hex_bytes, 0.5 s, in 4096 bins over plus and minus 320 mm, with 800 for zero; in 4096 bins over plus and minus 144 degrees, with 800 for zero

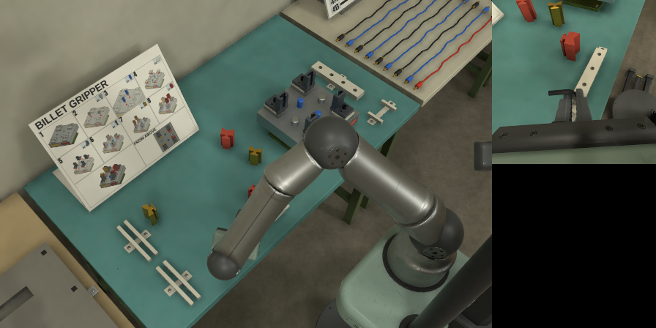R -5 1177 592, 18 71 68, 97 0 -25, 6. Base. Camera 1251, 0 82 57, 100 0 0

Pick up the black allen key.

7FE800801800800800BE4800800800
